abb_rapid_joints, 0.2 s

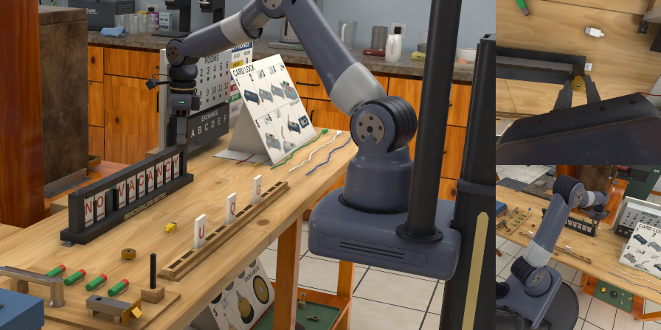R joints 15 52 61 0 67 141, 609 -145 917, 0 0 -100, 40 -91 0, 25. Torso joints 498. Base. Camera -239 1512 1389, 36 -89 -28, -92 -38 5
MoveAbsJ [14.9,52.3,60.7,0.1,67.1,141.2], vmax, fine, tool0;
g_MoveTo 25.3;
Set_torso [497.7];
Set_base [0.0,0.0,0.0];

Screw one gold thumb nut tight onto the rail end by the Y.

MoveAbsJ [14.9,52.3,60.6,0.1,67.1,142.2], vmax, fine, tool0;
g_MoveTo 40.3;
